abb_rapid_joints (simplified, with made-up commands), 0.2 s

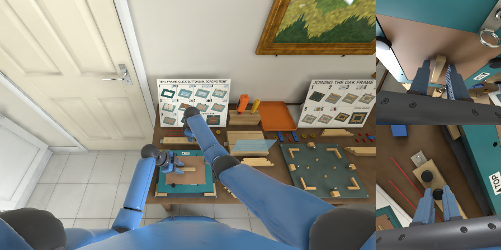R joints -21 33 52 0 -85 -49, 586 -20 35, 0 0 -100, -94 34 0, 19. L joints -10 -5 100 33 -88 -79, 399 37 44, 0 -55 -83, 100 0 0, 31. Torso joints 713. Base. Head 0 55. Camera 102 0 858, 57 0 -82, 0 -100 0
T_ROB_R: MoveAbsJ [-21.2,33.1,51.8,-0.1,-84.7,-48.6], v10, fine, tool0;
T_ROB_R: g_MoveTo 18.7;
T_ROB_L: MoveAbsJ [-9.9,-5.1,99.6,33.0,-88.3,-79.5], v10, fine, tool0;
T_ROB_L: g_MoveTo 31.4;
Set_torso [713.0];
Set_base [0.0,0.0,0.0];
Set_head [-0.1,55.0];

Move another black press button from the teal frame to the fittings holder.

T_ROB_R: MoveAbsJ [-21.2,33.8,48.2,-0.1,-81.7,-48.6], v80, fine, tool0;
T_ROB_R: g_MoveTo 0.4;
T_ROB_L: MoveAbsJ [-9.9,-5.1,99.3,32.9,-88.1,-79.5], v10, fine, tool0;
Set_base [0.0,0.1,0.0];
Set_head [-0.2,55.0];
